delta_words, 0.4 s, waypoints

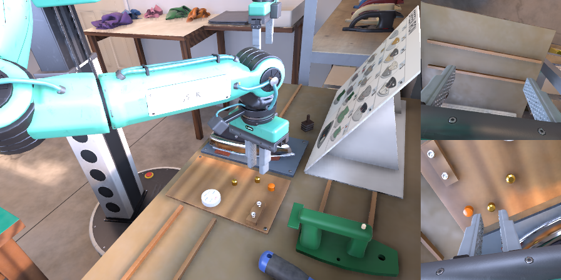R 59 398 448, 0 100 0, -70 0 72, 21. L 128 267 827, -1 100 0, 48 0 88, 91. Base. Camera 1254, -6 58 81, 99 11 0

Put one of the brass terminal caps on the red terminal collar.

R down 34 away 2 tipaway 0 L right 0
